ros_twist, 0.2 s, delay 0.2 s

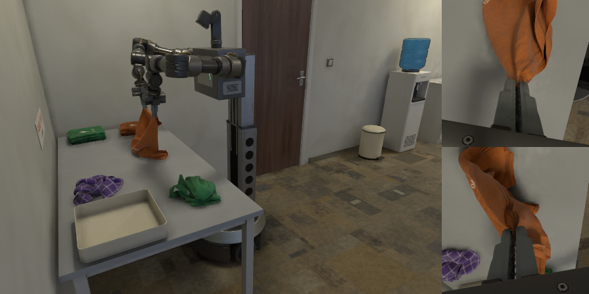R 473 -126 1057, -1 31 -95, -100 -1 1, 4. L 468 69 1057, 1 -30 -95, -100 -1 0, 3. Base. Camera 840 1627 1454, -41 -84 -36, -89 45 -2

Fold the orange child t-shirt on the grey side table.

right_twist: {linear: {x: -0.009, y: 0.014, z: 0.147}, angular: {x: 0.06, y: 0.01, z: 0.00}}
right_gripper: {position: 0.006}
left_twist: {linear: {x: -0.011, y: 0.029, z: 0.149}, angular: {x: -0.07, y: -0.01, z: 0.00}}
left_gripper: {position: 0.006}
cmd_vel: {linear: {x: 0.000, y: 0.000}, angular: {z: 0.00}}
